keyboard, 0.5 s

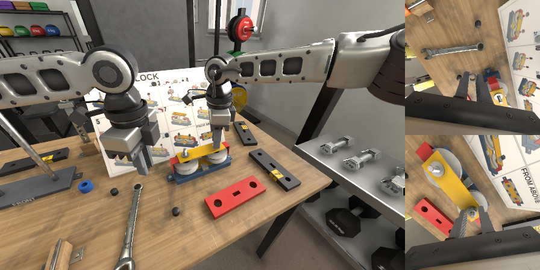R 43 284 363, 0 100 0, -2 0 100, 26. L -132 256 235, 0 100 0, 17 0 99, 16. Base. Head 0 36. Camera 379, 0 58 81, 100 0 0

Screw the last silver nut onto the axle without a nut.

R> q62 L> x16
